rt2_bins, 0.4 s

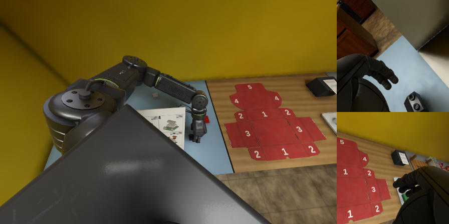R 462 -334 1262, 0 0 -100, 100 0 0, 81, tips 13 -10 103, 18 89 104, 3 90 105, -11 90 102, -24 88 86. L 332 65 901, 0 0 -100, 68 74 0, 47, tips 13 -9 104, 20 -69 105, 5 -69 105, -9 -33 56, -18 -33 50. Base. Head 40 61. Camera 103 40 1491, 36 31 -88, 65 -76 0

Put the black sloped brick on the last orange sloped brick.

0 128 128 128 128 128 128 0 128 128 128 128 128 128 128 128 128 128 128 128 128 128 128 128 128 128 128 128 128 103 128 128 128 128 128 128 128 128 128 128 128 128 128 128 128 128 128 128 128 128
